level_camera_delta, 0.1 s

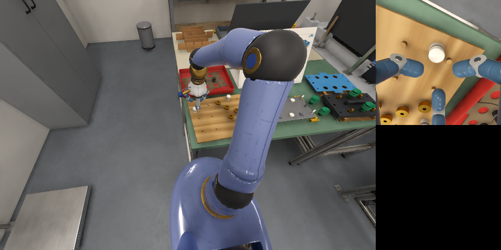R 45 566 498, 1 100 2, -6 -2 100, 38, tips 0 -27 132, 23 14 132, -23 14 133. Base. Head -9 57. Camera 635, 0 84 54, 100 0 0

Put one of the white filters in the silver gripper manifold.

R496501492499500500499t500500500i500500500m500500500 B500500500 E500499
